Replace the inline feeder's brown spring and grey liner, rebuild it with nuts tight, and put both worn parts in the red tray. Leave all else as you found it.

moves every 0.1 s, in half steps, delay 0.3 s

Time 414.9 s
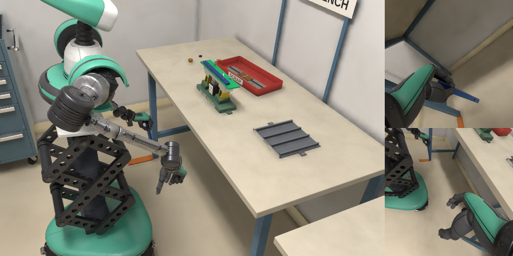C536 R480728479468594486539526588066t515506624i524587626m506587626r490540566l479539560e425626445 L441811680522596518412527461000t515459623i524448625m506443625r490457556l478458551e356707652

hold
Rt500506500i500496500m500494500 L501494491496504501500
Rt500512500i500490500m500489500 L503492480491510503500
Rt500512500i500489500m500488500 L507486468488518507500
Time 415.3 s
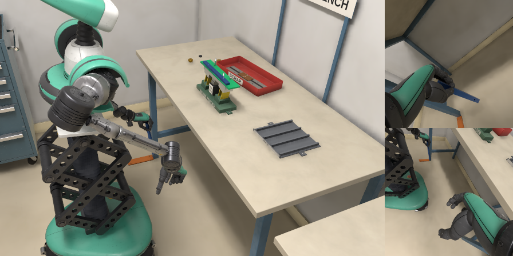C536 R480728479468594486539526588066t515506624i524587626m506587626r490540566l479539560e425626445 L441811680522596518412527461000t515459623i524448625m506443625r490457556l478458551e356708651

Rt500511500i500489500m500489500 L511484460484522508500
Rt500503500i500494500m500494500 L515480454481524507500
Rt500502500i500495500m500496500 L514482452479526508500
Rt500503500 L511480453480526509500
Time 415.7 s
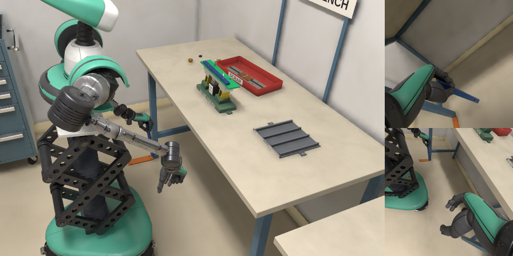C536 R480728479468594486539526588044t515517624i524577626m506576626r490540566l479539560e425626445 L441810675519598510408521467000t515459623i524448625m506443625r490457556l478458551e355706653

Rt500504499i500496499m500497499l500500499 L507480455480526509500
Rt500501500i500499500m500499500 L499478458481524511500
Rt500501500 L493478458481524513500
Ri500501500m500501500 L484476463485524516500
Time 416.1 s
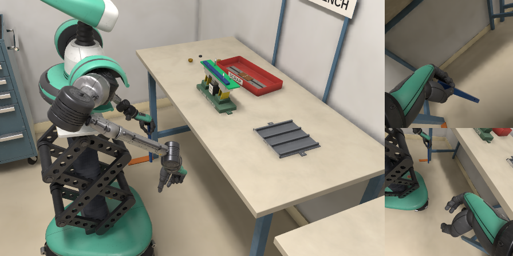C536 R480728479468594486539526588034t515522624i524571626m506571626r490540566l479539560e425626445 L444807664513599493402512481000t515459623i524448625m506443625r490457556l478458551e358700664

Rl500500501 L478476463485524518500t502473486i497509496
L475476467485524518500
L473476467485524518500
L469474469488524519500
